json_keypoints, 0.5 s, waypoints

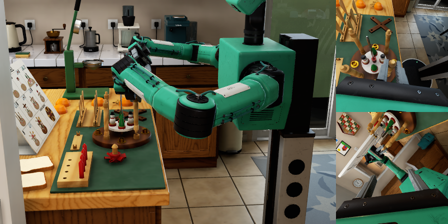R 455 -247 244, -7 97 -22, -60 -21 -77, 80. L 493 62 184, -16 -72 -67, -98 22 0, 18. Base. Camera 529 1628 632, -9 -95 -30, -100 10 1
{"right": {"points": [463.2, -363.4, 270.0, 484.8, -235.9, 282.4, 424.4, -257.3, 205.8]}, "left": {"points": [511.8, 149.5, 264.2, 474.1, 66.5, 183.9, 511.0, 58.4, 183.8]}, "base": [0.0, 0.0, 0.000]}

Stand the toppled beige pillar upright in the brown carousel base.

{"right": {"points": [463.3, -363.7, 269.8, 484.9, -236.1, 282.3, 424.5, -257.5, 205.7]}, "left": {"points": [510.3, 149.1, 250.9, 476.9, 65.2, 170.6, 504.7, 59.1, 170.5]}}
